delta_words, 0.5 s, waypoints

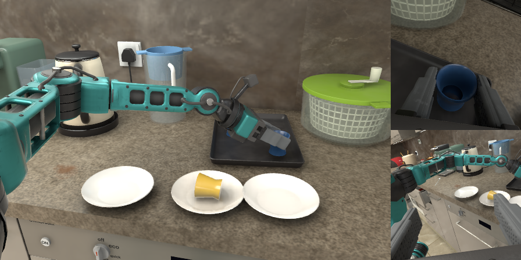R 163 146 127, -63 7 77, 77 4 63, 94. L 194 341 690, 86 50 12, 15 -2 -99, 49. Camera 1318, -1 42 91, 100 1 0

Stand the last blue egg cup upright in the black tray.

R right 0 L down 15 tipaway 0 close 6
